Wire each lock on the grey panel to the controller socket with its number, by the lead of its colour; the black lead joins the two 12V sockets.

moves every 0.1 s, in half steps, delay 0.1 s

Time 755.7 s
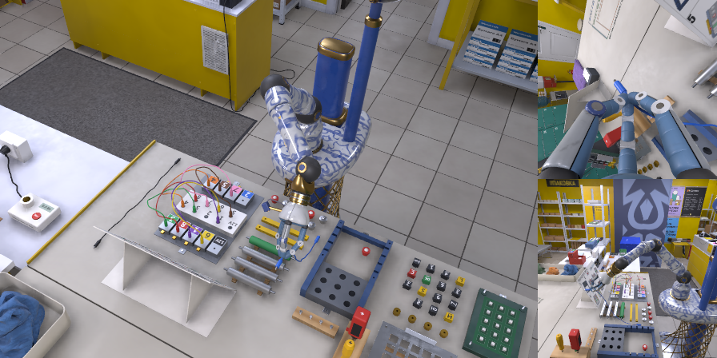C547 R529810466475567430539573556000t500496647i507504648m494504648e520757586

R524378542490504487500e511456560
R523382539488504487500
R521382540489504485500
R520384538489506483500
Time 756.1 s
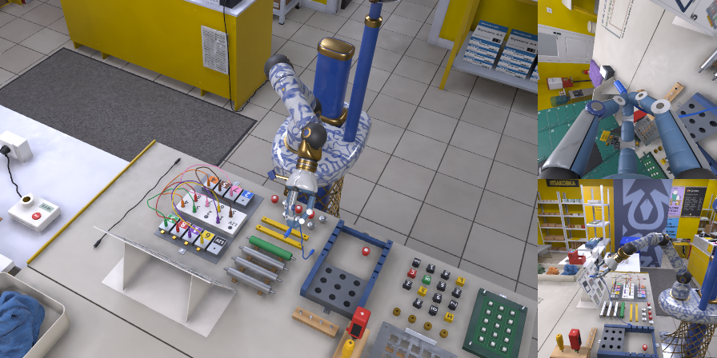C547 R534782476479563425549573547000t500496647i507504648m494504648e524745602

R518388531488506480500
R514388525488506476500e505488530
R509394521488508471500e499494519
R507402516490508470500
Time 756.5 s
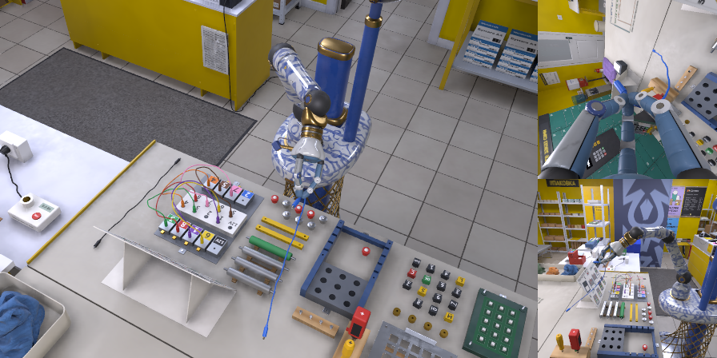C547 R537759482486559421563568539000t500496647i507504648m494504648e526742608

R506414511491508473500
R504430506494508478500
R503446503495508485500
R500460500497508490500
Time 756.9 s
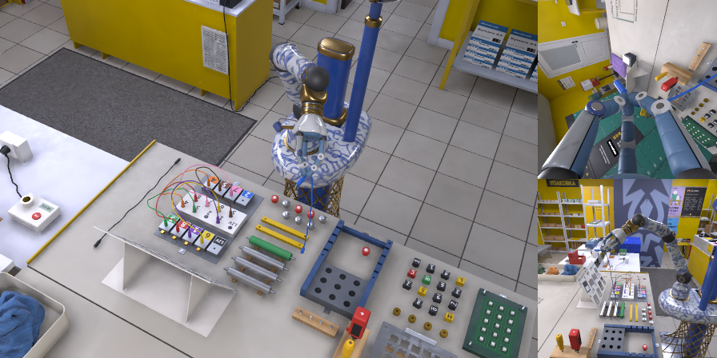C547 R539744484490557419575558532000t500496647i507504648m494504648e527741607

R502472501498506493500
R500486500500504496500
R500494500
hold
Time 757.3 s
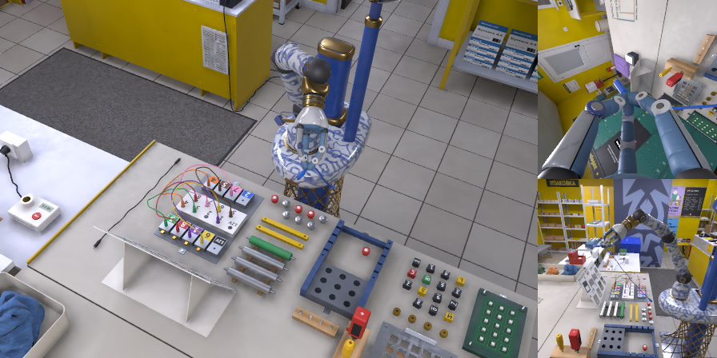C547 R539740484490557419578555529000t500496647i507504648m494504648e529742605

hold
hold
hold
hold
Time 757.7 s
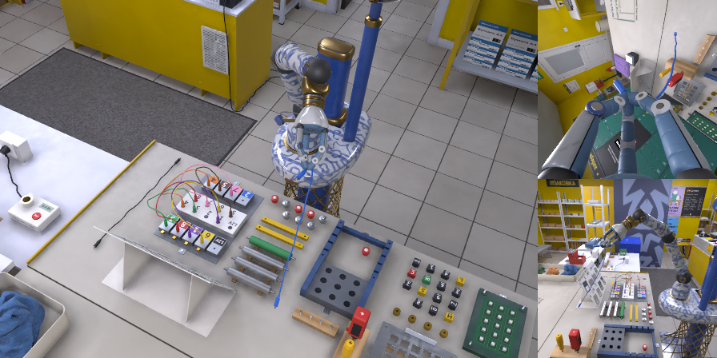C547 R539740484490557419578556529000t500496647i507504648m494504648e529742605

hold
hold
hold
hold
